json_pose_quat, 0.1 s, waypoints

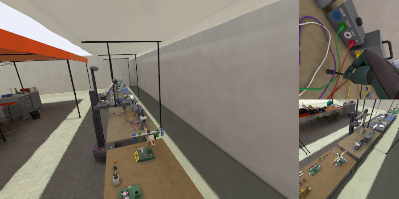R 408 -50 80, -2 -44 -90, 100 -5 0, 0, tips 17 42 126, 17 52 126, 6 45 63, -10 43 56, -22 42 51. Base. Camera 226 -2296 882, 28 92 -27, 95 -30 -5
{"arm": {"position": [0.408, -0.050, 0.080], "rotation": [0.155, 0.708, 0.670, -0.162], "gripper": 0.000, "thumb": [0.017, 0.042, 0.126], "index": [0.017, 0.052, 0.126], "middle": [0.006, 0.045, 0.063], "ring": [-0.010, 0.043, 0.056], "little": [-0.022, 0.042, 0.051]}, "base": [0.000, 0.000, 0.000]}

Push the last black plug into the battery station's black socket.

{"arm": {"position": [0.407, -0.045, 0.086], "rotation": [0.216, 0.691, 0.649, -0.231], "thumb": [0.018, 0.067, 0.115], "index": [0.021, 0.027, 0.114], "middle": [0.006, 0.044, 0.063], "little": [-0.021, 0.040, 0.052]}, "base": [0.000, -0.001, 0.000]}
